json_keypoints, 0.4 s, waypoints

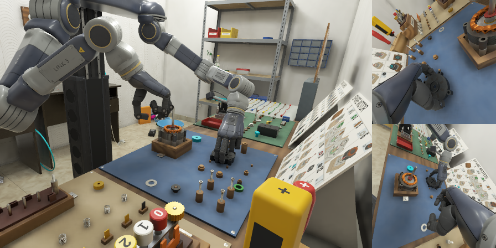R 408 -161 153, 0 0 -100, 58 81 0, 12, tips 17 27 106, 17 66 108, 6 43 74, -10 40 66, -21 39 59. L 543 44 19, -1 7 -100, -16 98 7, 71, tips 15 -4 124, 24 -90 125, 6 -90 125, -10 -41 63, -21 -39 57. Base. Camera 764 -585 332, -49 82 -32, 85 53 6
{"right": {"points": [407.7, -160.4, 273.2, 398.5, -174.0, 153.3, 417.2, -147.9, 153.2], "thumb": [17.2, 27.4, 106.3], "index": [17.3, 66.0, 107.8], "middle": [6.3, 43.1, 73.8], "ring": [-10.3, 40.3, 65.7], "little": [-21.4, 38.9, 59.3]}, "left": {"points": [544.5, 35.5, 138.6, 535.6, 89.1, 22.2, 550.5, -0.9, 15.6], "thumb": [15.3, -3.6, 124.4], "index": [24.0, -89.8, 125.2], "middle": [6.2, -90.3, 125.0], "ring": [-9.7, -40.6, 63.5], "little": [-21.0, -39.3, 57.2]}, "base": [0.0, 0.0, 0.000]}

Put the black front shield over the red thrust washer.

{"right": {"points": [407.5, -161.2, 273.8, 398.2, -174.9, 153.8, 417.1, -148.6, 153.7], "thumb": [17.2, 27.5, 106.3], "index": [17.1, 66.6, 107.6], "middle": [6.3, 43.1, 73.0], "ring": [-10.3, 40.4, 65.6], "little": [-21.6, 39.7, 59.0]}, "left": {"points": [545.2, 36.3, 148.6, 536.6, 81.7, 31.5, 549.5, 6.6, 26.3], "thumb": [16.3, -27.6, 123.4], "index": [23.0, -76.8, 125.2], "middle": [6.2, -77.3, 124.0], "ring": [-9.6, -40.5, 58.7], "little": [-20.0, -40.3, 54.5]}, "base": [0.1, 0.1, 0.000]}
